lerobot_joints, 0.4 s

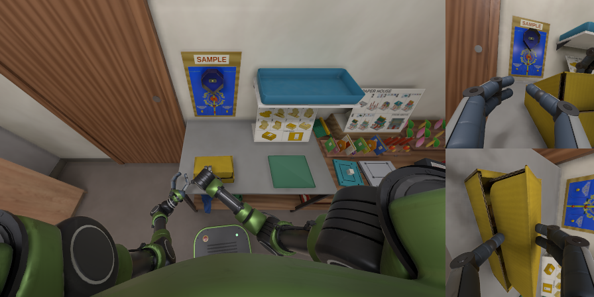R joints -45 -1 97 -5 -92 49, 460 41 896, 73 -5 -68, 68 -5 73, 49, tips 0 -34 146, 12 32 146, -12 32 146. L joints 28 -6 53 101 -93 -52, 468 201 887, 94 -26 23, -27 -96 0, 20, tips 0 19 145, 12 -18 146, -12 -18 146. Torso joints 733. Base. Head -6 57. Camera 101 -6 1725, 54 -5 -84, -10 -99 0
{"right_j1.pos": -45.4, "right_j2.pos": -0.6, "right_j3.pos": 97.1, "right_j4.pos": -5.2, "right_j5.pos": -92.1, "right_j6.pos": 49.0, "right_grip.pos": 39, "right_thumb_x.pos": 0.0, "right_thumb_y.pos": -34.1, "right_thumb_z.pos": 145.8, "right_index_x.pos": 11.5, "right_index_y.pos": 32.4, "right_index_z.pos": 146.3, "right_middle_x.pos": -11.5, "right_middle_y.pos": 32.3, "right_middle_z.pos": 146.2, "left_j1.pos": 28.3, "left_j2.pos": -5.8, "left_j3.pos": 52.7, "left_j4.pos": 100.9, "left_j5.pos": -92.9, "left_j6.pos": -51.8, "left_grip.pos": 16, "left_thumb_x.pos": 0.0, "left_thumb_y.pos": 18.9, "left_thumb_z.pos": 145.0, "left_index_x.pos": 11.5, "left_index_y.pos": -17.6, "left_index_z.pos": 146.4, "left_middle_x.pos": -11.5, "left_middle_y.pos": -18.1, "left_middle_z.pos": 146.1, "t1.pos": 732.9, "forward.pos": 0.0, "left.pos": 0.0, "turn_left.pos": 0.0, "pan.pos": -5.8, "tilt.pos": 57.3}

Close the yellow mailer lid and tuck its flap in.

{"right_j1.pos": -45.5, "right_j2.pos": -0.8, "right_j3.pos": 96.7, "right_j4.pos": -5.1, "right_j5.pos": -91.5, "right_j6.pos": 49.0, "right_grip.pos": 25, "right_thumb_x.pos": 0.0, "right_thumb_y.pos": -27.2, "right_thumb_z.pos": 144.8, "right_index_x.pos": 11.5, "right_index_y.pos": 27.7, "right_index_z.pos": 146.3, "right_middle_x.pos": -11.5, "right_middle_y.pos": 27.5, "right_middle_z.pos": 146.3, "left_j1.pos": 28.3, "left_j2.pos": -5.8, "left_j3.pos": 52.8, "left_j4.pos": 100.9, "left_j5.pos": -92.9, "left_j6.pos": -51.8, "left_grip.pos": 16, "left_thumb_x.pos": 0.0, "left_thumb_y.pos": 19.0, "left_thumb_z.pos": 145.0, "left_index_x.pos": 11.5, "left_index_y.pos": -17.7, "left_index_z.pos": 146.4, "left_middle_x.pos": -11.5, "left_middle_y.pos": -18.2, "left_middle_z.pos": 146.1, "t1.pos": 732.8, "forward.pos": 0.0, "left.pos": 0.1, "turn_left.pos": 0.0, "pan.pos": -5.6, "tilt.pos": 57.3}
